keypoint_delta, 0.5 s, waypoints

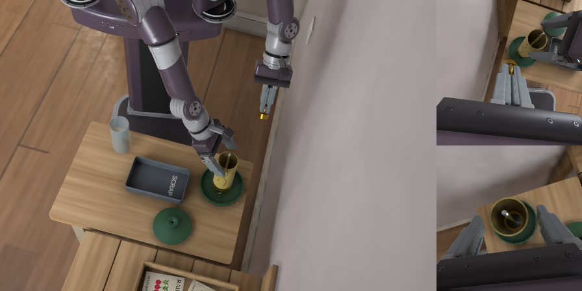R 145 1157 623, 54 82 -21, -36 0 -93, 84. L 240 1035 724, -6 85 -52, -99 1 13, 5. Base. Camera 1338, 9 86 50, 99 -11 0

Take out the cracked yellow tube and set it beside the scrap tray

R508516498500500500500500500 L500499500505501500494501501 B501500500
